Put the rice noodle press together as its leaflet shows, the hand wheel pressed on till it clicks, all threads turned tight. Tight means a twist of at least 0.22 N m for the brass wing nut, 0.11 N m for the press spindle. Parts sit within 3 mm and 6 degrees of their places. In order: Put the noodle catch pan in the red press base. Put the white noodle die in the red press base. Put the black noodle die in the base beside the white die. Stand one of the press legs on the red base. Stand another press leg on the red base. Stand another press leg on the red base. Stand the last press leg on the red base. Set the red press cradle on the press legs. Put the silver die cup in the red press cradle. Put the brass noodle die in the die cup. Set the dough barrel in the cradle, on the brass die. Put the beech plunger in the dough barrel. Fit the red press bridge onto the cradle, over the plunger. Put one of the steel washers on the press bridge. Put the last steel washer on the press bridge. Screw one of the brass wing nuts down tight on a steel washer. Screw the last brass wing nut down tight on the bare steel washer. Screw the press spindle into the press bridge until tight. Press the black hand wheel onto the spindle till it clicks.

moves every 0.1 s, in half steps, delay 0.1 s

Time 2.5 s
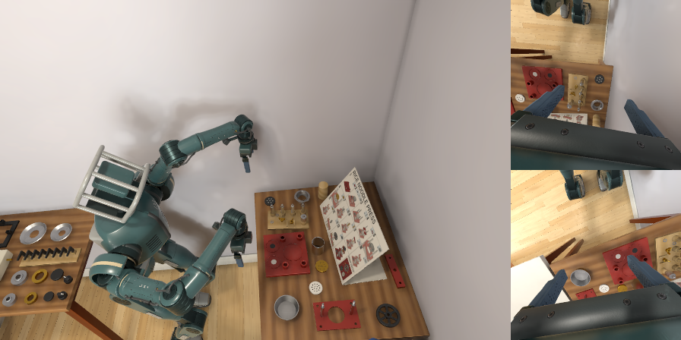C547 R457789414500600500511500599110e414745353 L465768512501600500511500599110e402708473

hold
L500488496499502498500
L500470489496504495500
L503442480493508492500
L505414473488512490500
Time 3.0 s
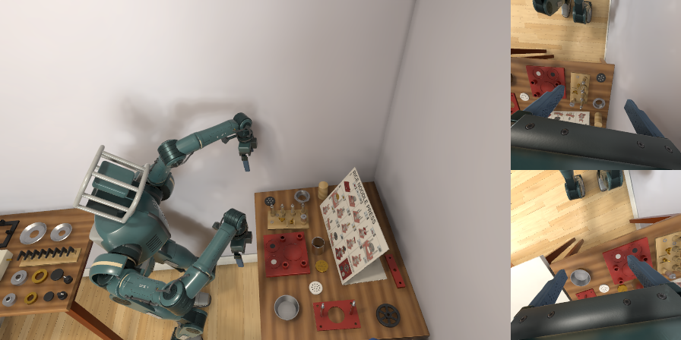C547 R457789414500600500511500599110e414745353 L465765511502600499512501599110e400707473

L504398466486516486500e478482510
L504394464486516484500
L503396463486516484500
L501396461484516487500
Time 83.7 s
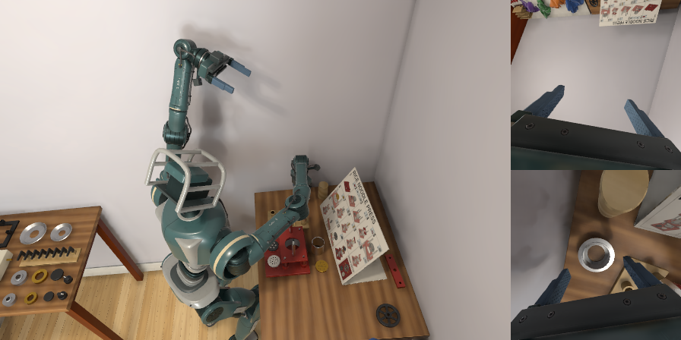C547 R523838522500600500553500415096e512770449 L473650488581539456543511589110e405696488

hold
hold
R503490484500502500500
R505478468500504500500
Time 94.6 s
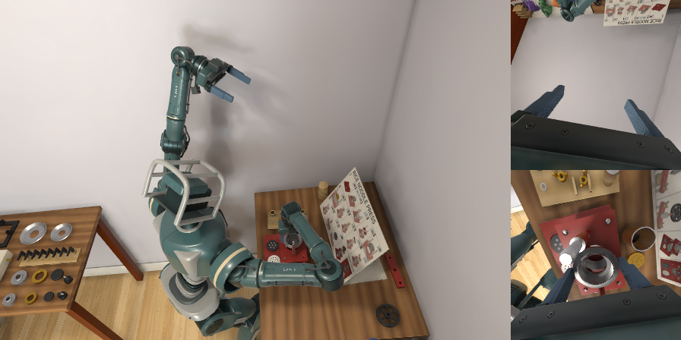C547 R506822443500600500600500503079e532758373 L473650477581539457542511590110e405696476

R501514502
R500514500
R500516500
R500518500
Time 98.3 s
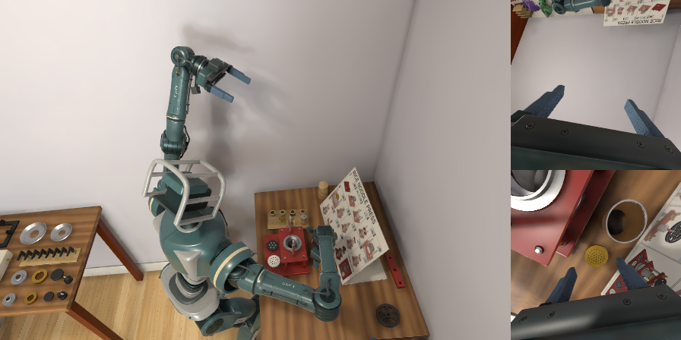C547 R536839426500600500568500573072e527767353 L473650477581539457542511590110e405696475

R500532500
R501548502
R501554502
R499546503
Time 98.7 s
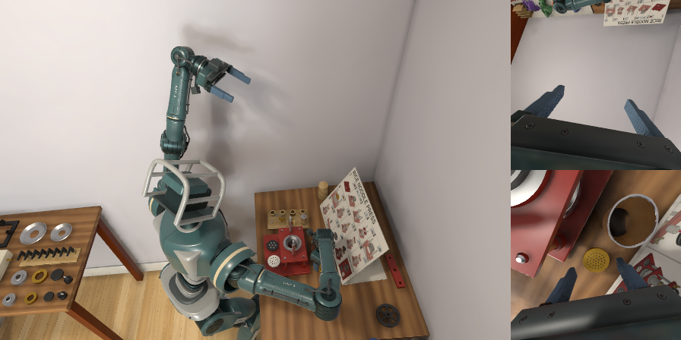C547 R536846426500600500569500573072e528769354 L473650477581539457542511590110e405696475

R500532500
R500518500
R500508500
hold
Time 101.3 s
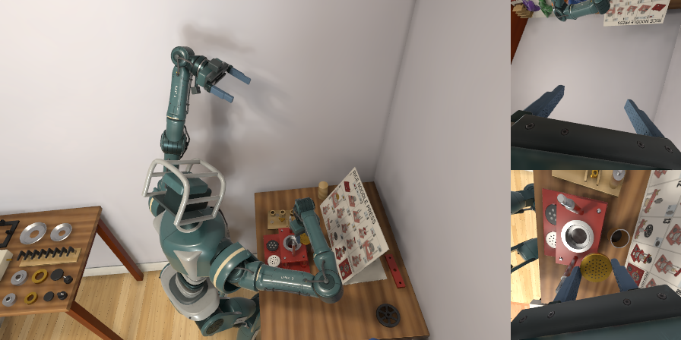C547 R516808437501600499591500542055e529756362 L473650477581539457542511590110e405696476

R445552531503520501500e510506550
R467562519501516502500
R484552508500510500500
R494534502
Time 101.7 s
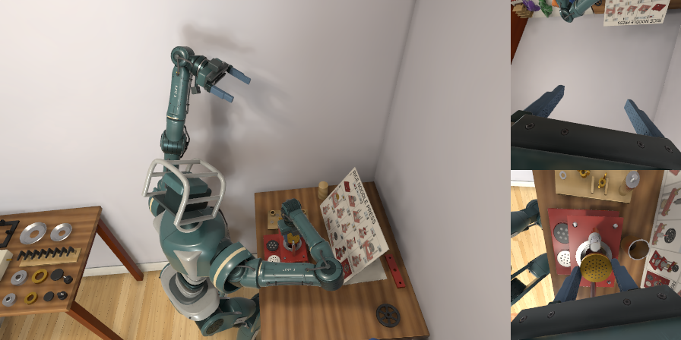C547 R506819443500600500596500529055e532757372 L473650477581539457542511590110e405696476

R498516501
hold
hold
hold
R501504502501500502500
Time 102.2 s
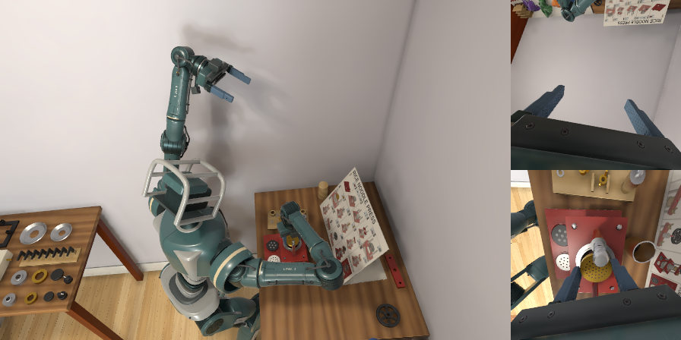C547 R506822443500600500596500529055e532759373 L473650477581539457542511590110e405696476

R501512502
R500516500501500502500
R500514500
R500512500
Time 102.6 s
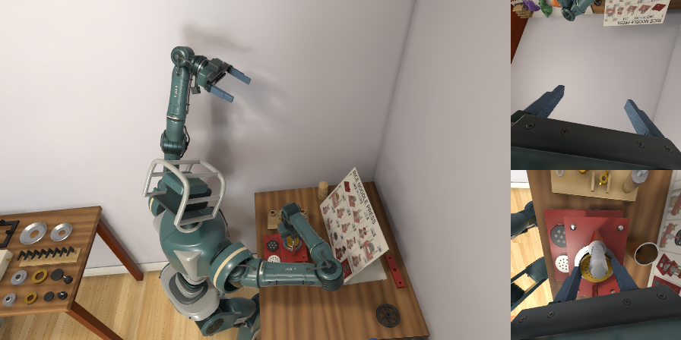C547 R506825443499600500596501529055e532760373 L473650477581539457542511590110e405696476

R500510500
R500506500
hold
hold
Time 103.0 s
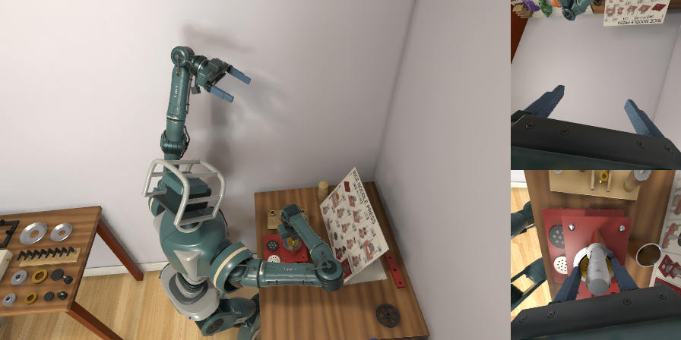C547 R506826443499600500596501529055e532761373 L473650477581539457542511590110e405696476

R500500500500500500510
hold
hold
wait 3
R500490500
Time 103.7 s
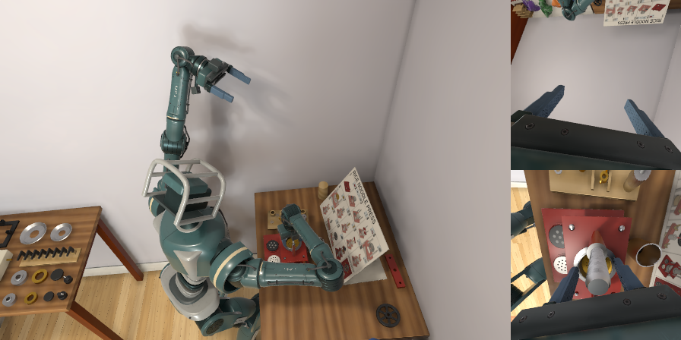C547 R506826443499600500596501529065e532761373 L473650477581539457542511590110e405696476

R500470500
R513446501500492500507
R531426503500478500500
R558432506500466500500
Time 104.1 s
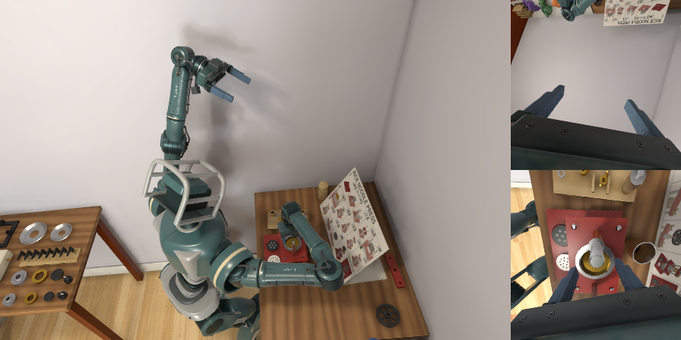C547 R507820443499600500595501531071e532759372 L473650477581539457542511590110e405696476

R585460511499462498500e496488491
R597500513499464498500e499500498
R588534512499464498500
R569562508499464498500
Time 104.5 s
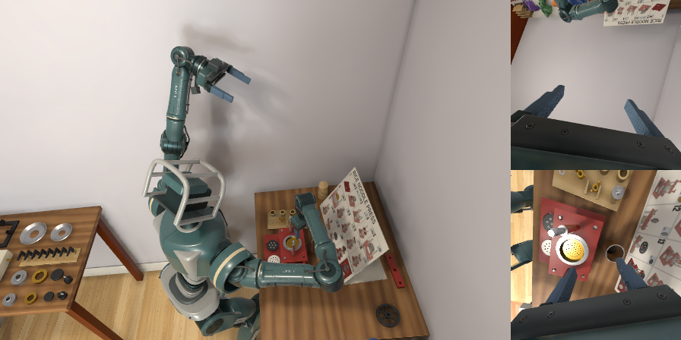C547 R523812445500600501584500554072e531756370 L473650477581539457542511590110e405696475

R550580507499466498500
R529578504500476500500
R513556501500488500500
R504530500
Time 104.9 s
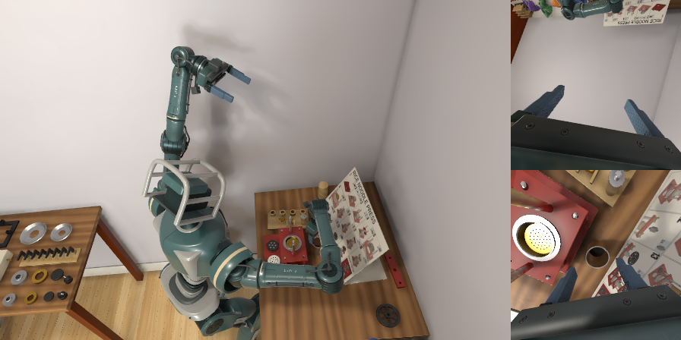C547 R534826447500600500570500572072e532762372 L473650477581539457542511590110e405696476

hold
R500504500
hold
hold
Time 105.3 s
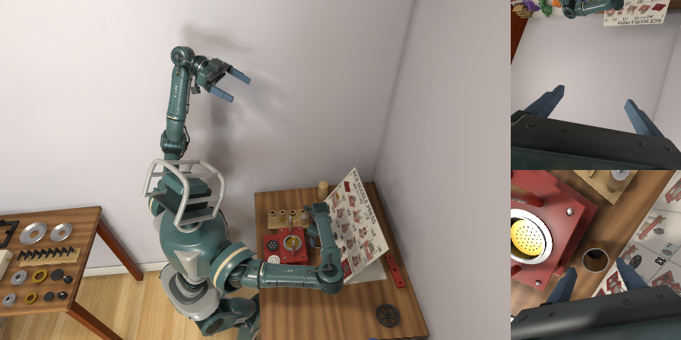C547 R535830447500600500569500573072e533764372 L473650477581539457542511590110e405696476

hold
R498512501
R498526501
R498540501
R500544500
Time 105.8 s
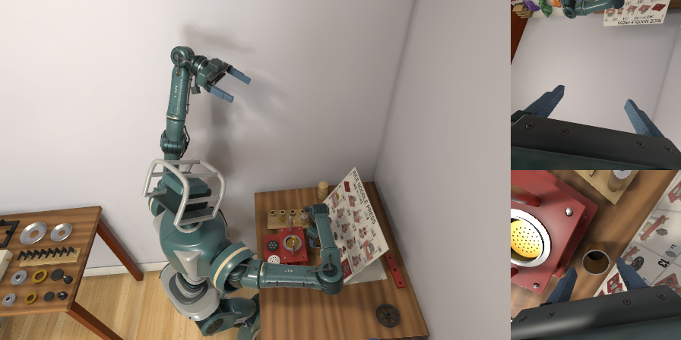C547 R534833447500600500569500573072e533765373 L473650477581539457542511590110e405696476

R500538500
R500526500
R501514502
R500506500
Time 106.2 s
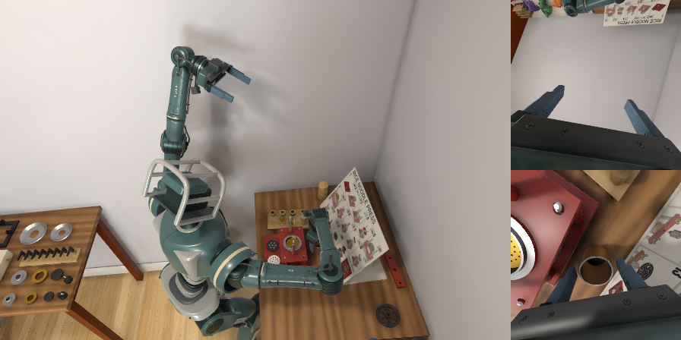C547 R534840447500600500569500573072e533768374 L473650477581539457542511590110e405696476

hold
R500502500500500500460
R500502500500500500460
R500500500500500500460
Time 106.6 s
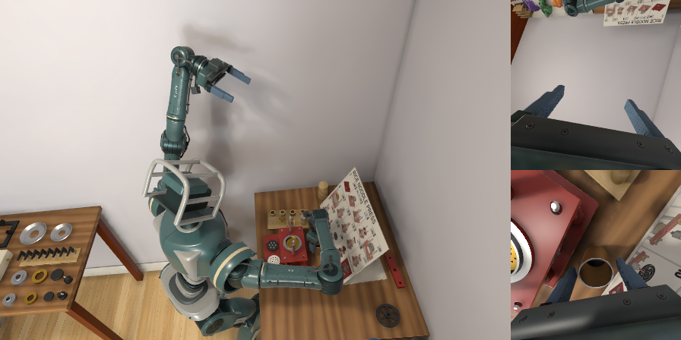C547 R534841447500600500569500573068e533768374 L473650477581539457542511590110e405696476

R500500500500500500460
R500500500500500500490
R500500500500500500490
R500496500500500500490
R500482500
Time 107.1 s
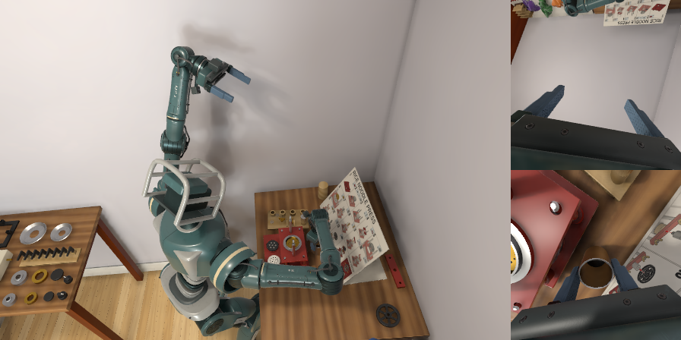C547 R534841447500600500569500573055e533769374 L473650477581539457542511590110e405696476

R500460500e499478496
R500430500500508500500
R500406500500518500500
R497396499500526500500
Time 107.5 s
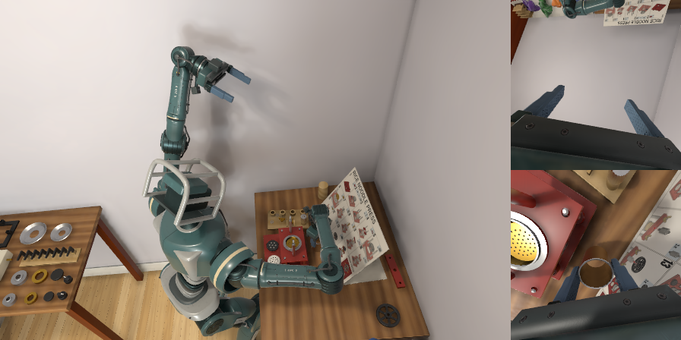C547 R534831447500600500572500570055e533765373 L473650477581539457542511590110e405696476

R489400498500530500500
R462420495500532500500
R433444491500532500500
R412466488500532500500e495474498
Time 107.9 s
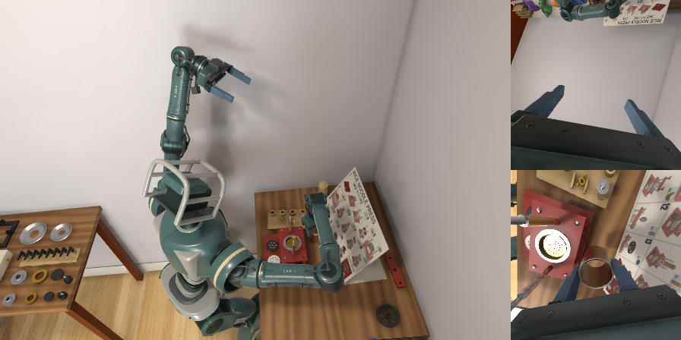C547 R529812446500600500585500552055e532758371 L473650477581539457542511590110e405696476

R405480486500532500500
R410490487500528500500
R426500489500522500500
R456510495501514502500
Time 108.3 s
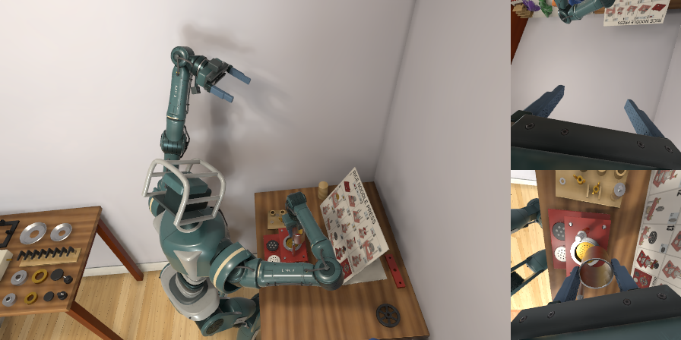C547 R510808443501600500595499533055e531754371 L473650477581539457542511590110e405696476

R480516499
R496512500
hold
R500500500
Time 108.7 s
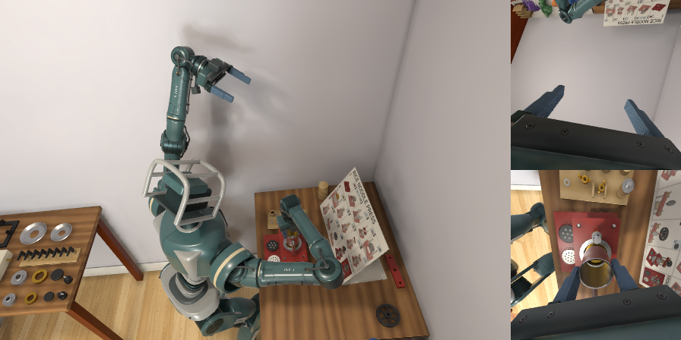C547 R506811443500600501596500529055e531754372 L473650477581539457542511590110e405696476

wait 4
R501500502
hold
hold
hold
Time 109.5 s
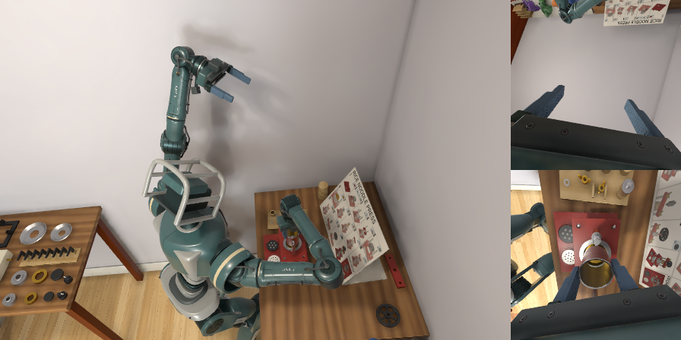C547 R506811443500600501596500529055e531754372 L473650477581539457542511590110e405696476

R497504499
R497512499
R498516501
R500514500
R500514500
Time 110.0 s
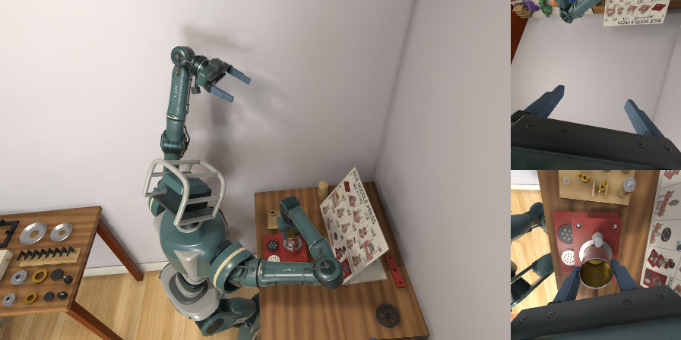C547 R506813443500600501596500529055e531755372 L473650477581539457542511590110e405696476

R500516500
R500516500
R502514499
R501508497
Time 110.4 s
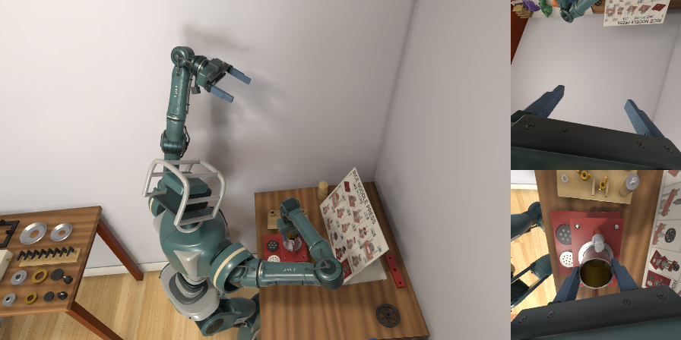C547 R506816443500600500596500529055e532757373 L473650477581539457542511590110e405696476

R499504498
hold
hold
R500502500498500501510
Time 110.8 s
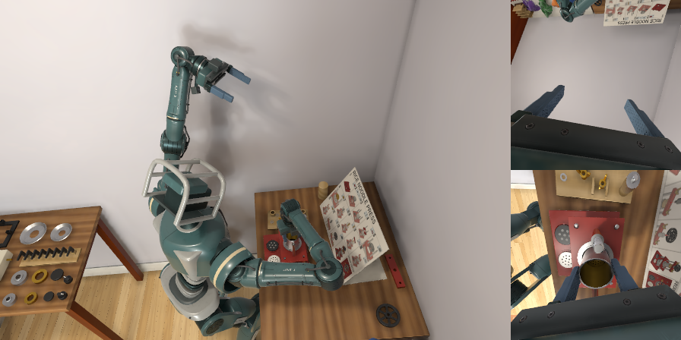C547 R506818443500600501596500529055e532757372 L473650477581539457542511590110e405696476

R500502500500500500509
R500502500500500500500
hold
R500488500
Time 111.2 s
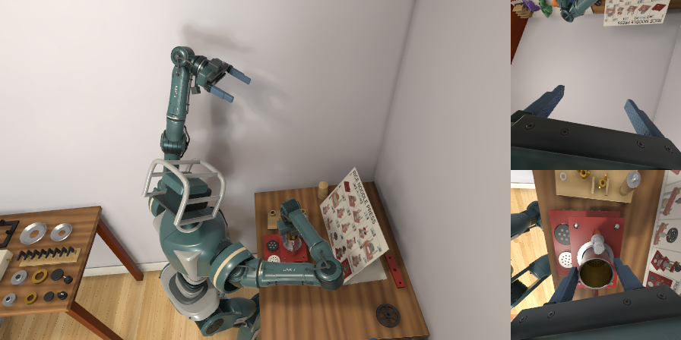C547 R506818443500600500596500529064e532757373 L473650477581539457542511590110e405696476

R500470500
R507444506500504500500e496472500
R516418515500510500500e493460505
R529406527500518500500
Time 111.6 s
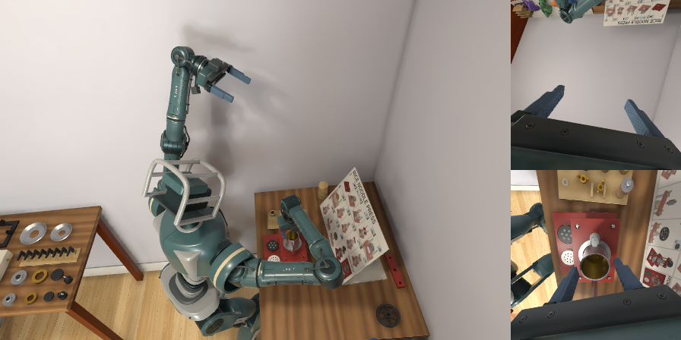C547 R507809444500600500596500527064e531755372 L473650477581539457542511590110e405696476

R542408538500524500500
R556434552500526500500
R571466565500526500500
R578500571500526500500
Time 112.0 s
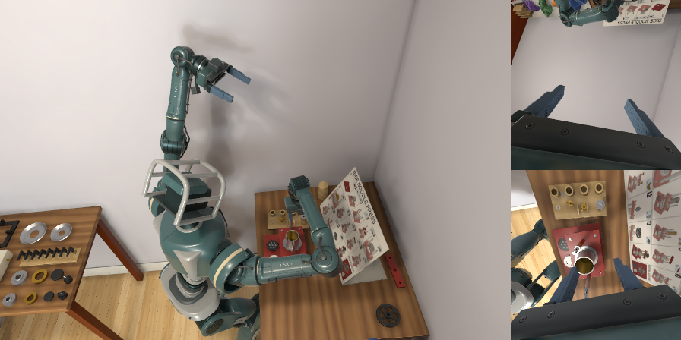C547 R517793453500600500600500510064e530747378 L473650477582539457542511590110e405696476

R577526569499526498500e500502558
R567548558499526498500
R550568543501524497500
R533572530502520499500
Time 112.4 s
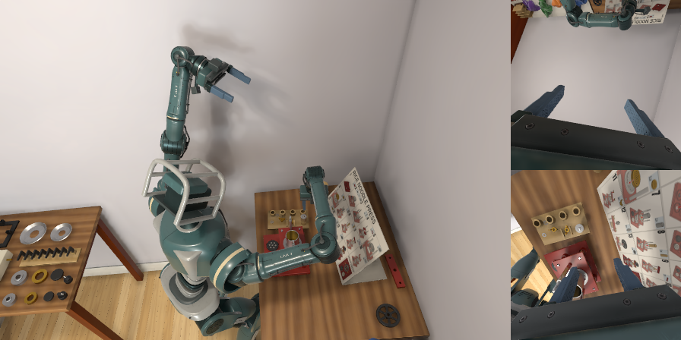C547 R532799466500600500600500491064e530748390 L473650477582539457542511590110e405696475

R522554518502514499500
R512530510
hold
R501504502
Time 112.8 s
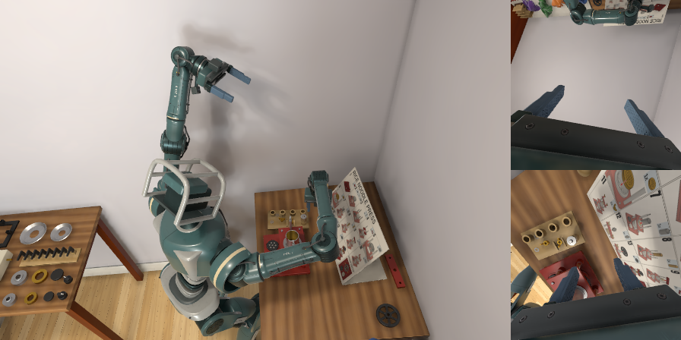C547 R536809470500600500598500483064e531753394 L473650477581539457542511590110e405696475

hold
hold
B500500505
B500500519
B500500537
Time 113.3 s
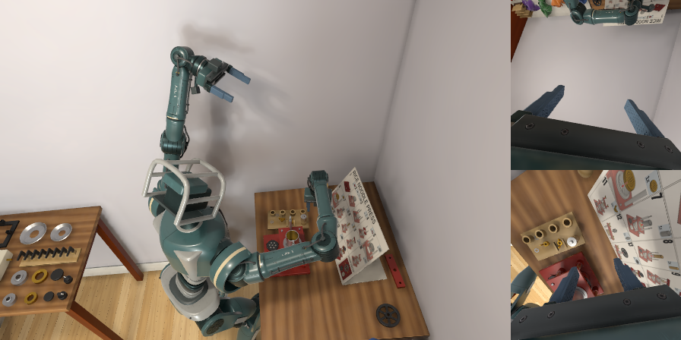C547 R535809471500600500599500484064e531753395 L472650477582539458542511590110e405696475

B500500550
B500500552
B500500542
B500500524
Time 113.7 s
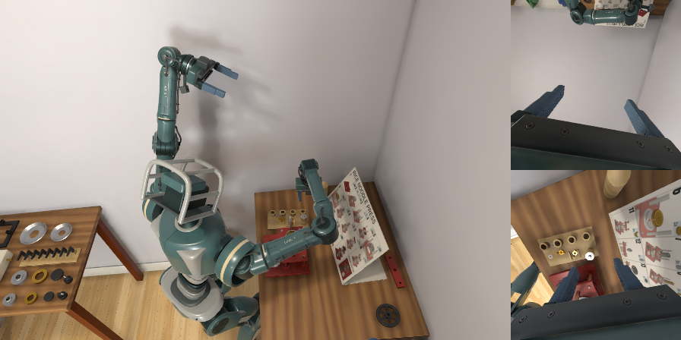C547 R527809488500600500600500498064e533753411 L463650486587539470529511595110e397696474

R501500497500502500500
hold
R500500500500500500500
hold
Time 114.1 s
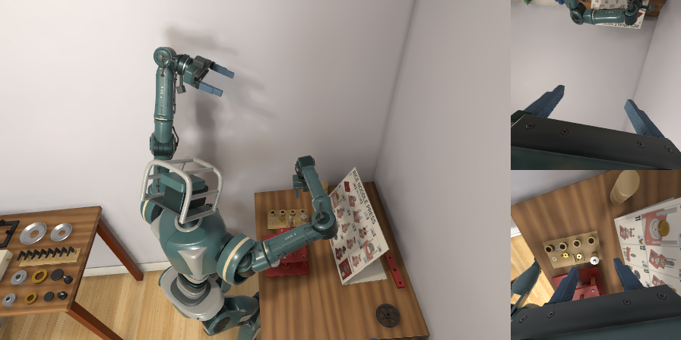C547 R525809491500600500600500499064e534753416 L462650487588539472526511596110e395696474

hold
hold
R503500501
R512504515504506500500
R522510530510514498500
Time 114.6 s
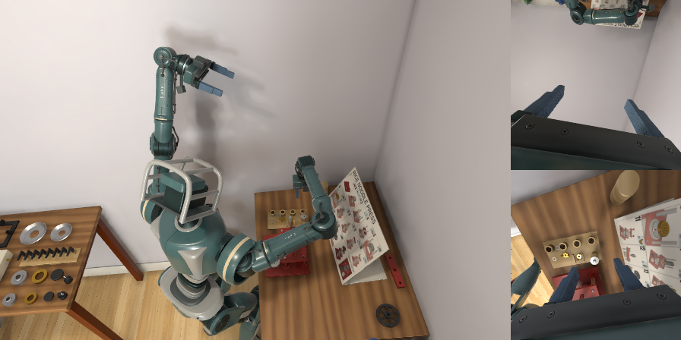C547 R525809491500600500600500500064e534753416 L462650487588539472526511596110e395696474

R536518551515522499500
R546522566518526497500
R555524573522528496500
R555524573522530496500
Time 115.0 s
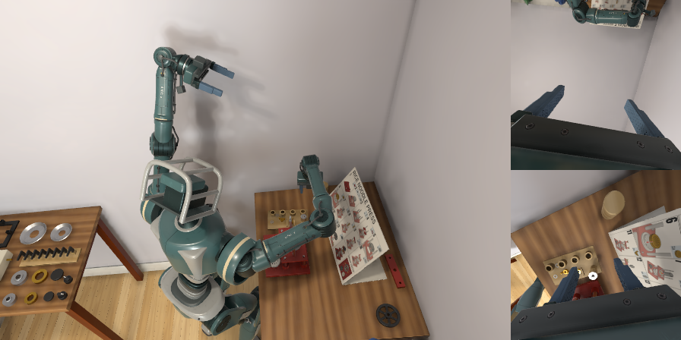C547 R531811499501600508599500488064e533756420 L462650487588539472526511596110e395696474

R557524573521530494500
R554522571521530492500
R553524568521530492500
R548524559521526492500
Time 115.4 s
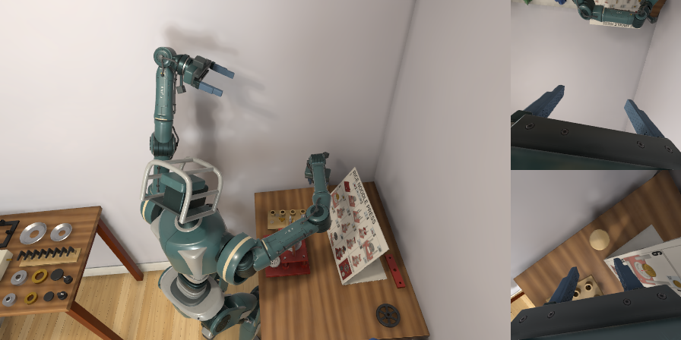C547 R544817516509597523593500464064e530760429 L462650487588539472526511596110e395696474

R532524539513516495500
R513522519
hold
R501504502
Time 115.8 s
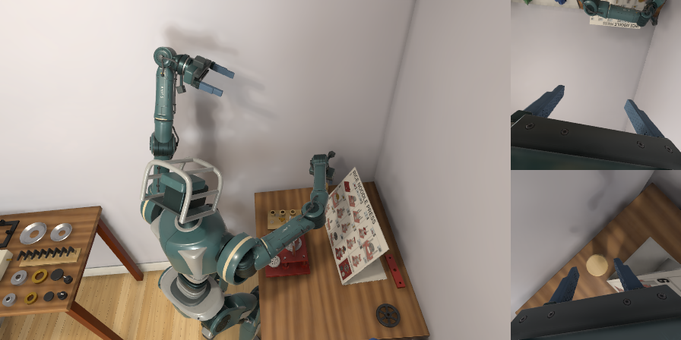C547 R551822524515594530588500453064e527765435 L462650487588539472526511596110e395696474

hold
hold
R500514500
R500528500
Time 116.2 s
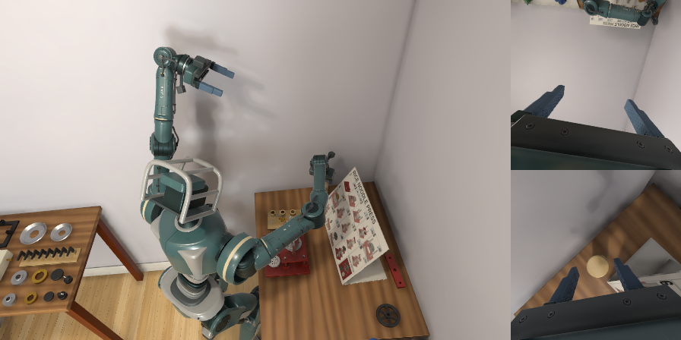C547 R551823525516594530588500453064e526765435 L462650487588539472526511596110e395696474

R500540500
R500542500
R499538498
R500526500
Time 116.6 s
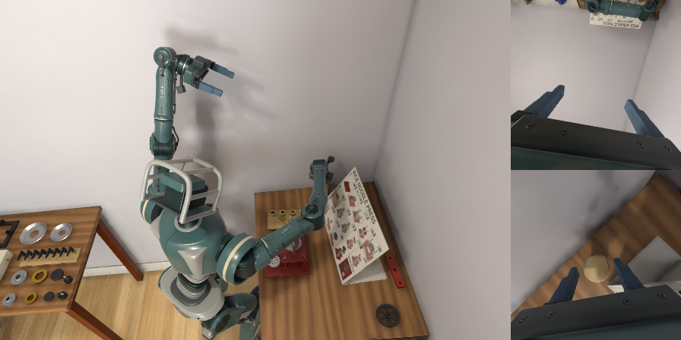C547 R551831524516594530588500453064e526768435 L462650487588539472526511596110e395696474

R500514500
R500508500
hold
hold
